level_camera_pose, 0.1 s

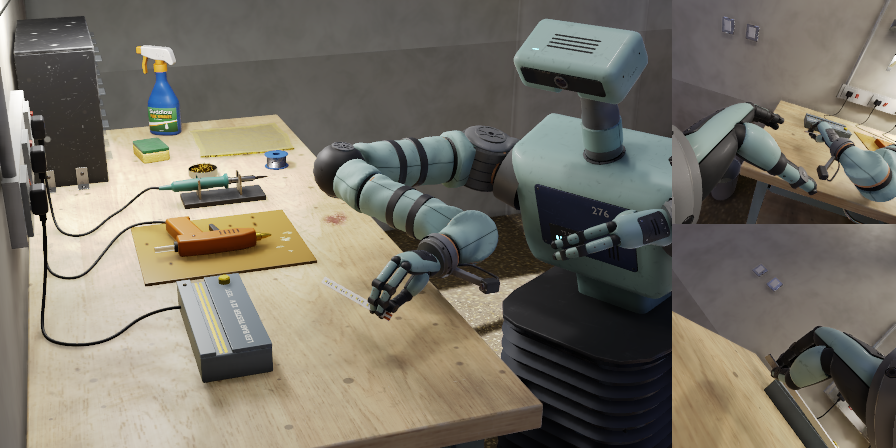R 56 596 1142, -59 67 -46, -45 -74 -50, 0, tips 13 35 103, 16 44 105, 4 43 105. L 314 487 1125, -69 46 56, 67 9 74, 81, tips 13 10 103, 18 -89 104, 3 -89 105. Camera 1551, -1 38 93, 100 1 0
R514649536441567454455426450000t500500500i500500500m500500500 L578622531431546556567509574081t500500500i500500500m500500500

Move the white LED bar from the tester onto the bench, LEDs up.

R523654539445567451459427446000t500520490i501484492m500491495 L578622531431546556567510574081
